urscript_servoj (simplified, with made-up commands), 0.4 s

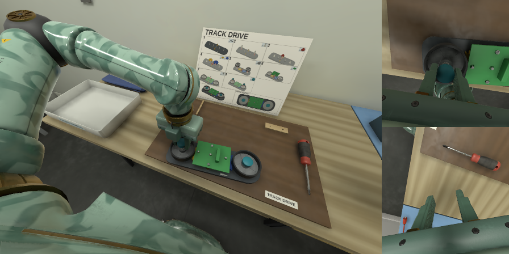R joints 122 74 -88 119 -124 133 56, 410 -350 190, 0 0 -100, 85 53 0, 39. L joints 116 39 -102 133 125 -96 119, 365 131 79, 0 0 -100, -5 -100 0, 29. Torso joints 246. Base. Camera 177 27 424, 59 23 -78, 36 -93 0
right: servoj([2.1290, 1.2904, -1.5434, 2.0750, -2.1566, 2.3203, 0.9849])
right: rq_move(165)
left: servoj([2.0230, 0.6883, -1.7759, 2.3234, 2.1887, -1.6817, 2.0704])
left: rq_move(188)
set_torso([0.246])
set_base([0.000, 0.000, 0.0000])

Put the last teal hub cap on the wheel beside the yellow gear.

left: servoj([2.0083, 0.6776, -1.7868, 2.3171, 2.1708, -1.6801, 2.0747])
left: rq_move(211)
set_base([0.000, 0.000, -0.0002])
